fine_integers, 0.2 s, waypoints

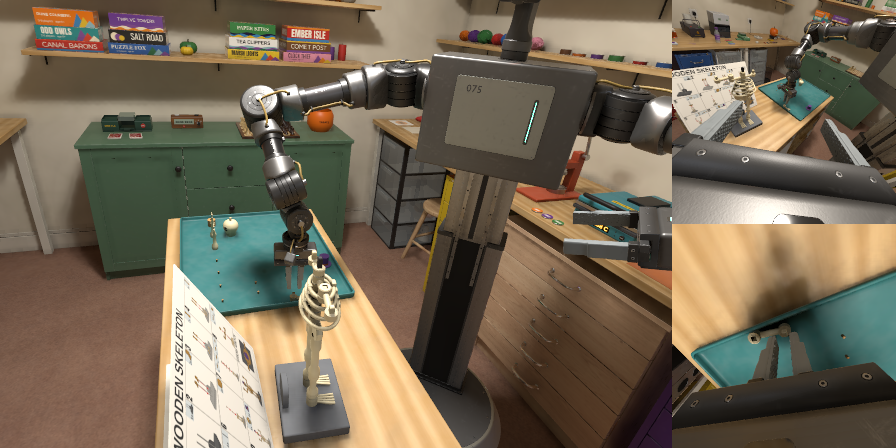R 381 -390 64, 0 0 -100, 59 -81 0, 17. L 526 183 467, -13 -95 -28, -99 13 0, 110. Base. Camera 1179 77 726, -81 -36 -45, -44 89 8
38090,-38958,6374,-29865,-9674,42,1742,52616,18302,46725,13019,-14801,9763,11000,0,0,0

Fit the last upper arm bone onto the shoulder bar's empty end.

38007,-39060,4561,-29865,-9669,41,2242,52625,18346,46713,13031,-14831,9751,11000,-4,-18,7
